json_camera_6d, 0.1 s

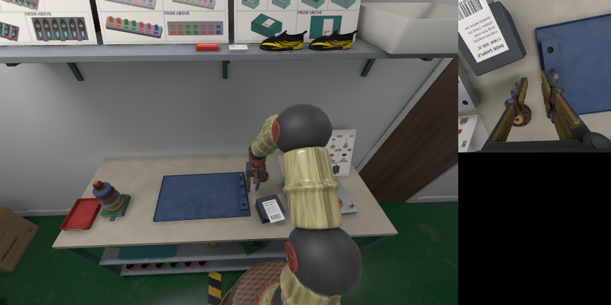R 128 187 982, 1 70 71, -100 -4 5, 27. Base. Camera 950, 0 -70 -72
{"arm": {"position": [0.128, 0.187, 0.982], "rotation": [-0.067, 0.713, -0.698, -0.998, -0.043, 0.052], "gripper": 0.027}, "base": [0.000, 0.000, 0.000]}

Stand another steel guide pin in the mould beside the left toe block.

{"arm": {"position": [0.085, 0.190, 0.993], "rotation": [-0.067, 0.712, -0.699, -0.998, -0.051, 0.044], "gripper": 0.027}, "base": [0.000, 0.000, 0.000]}
